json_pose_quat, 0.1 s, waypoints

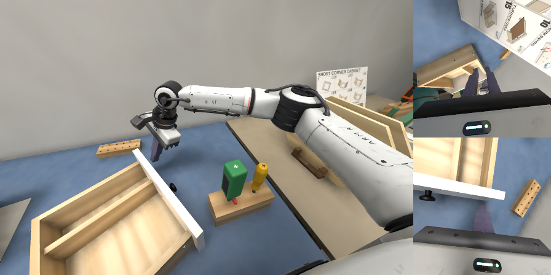R 538 52 89, 11 36 -93, 87 42 26, 0. L 381 416 180, 42 -68 -60, 91 32 27, 22. Base. Camera 151 -26 471, 73 -23 -64, -30 -95 0
{"right": {"position": [0.538, 0.052, 0.089], "rotation": [0.046, -0.507, -0.840, -0.185], "gripper": 0.000}, "left": {"position": [0.381, 0.416, 0.180], "rotation": [0.423, 0.562, 0.694, -0.150], "gripper": 0.022}, "base": [0.000, 0.000, 0.000]}

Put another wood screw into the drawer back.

{"right": {"rotation": [0.051, -0.505, -0.841, -0.187]}, "left": {"position": [0.438, 0.398, 0.189], "rotation": [0.369, 0.689, 0.620, -0.061]}}
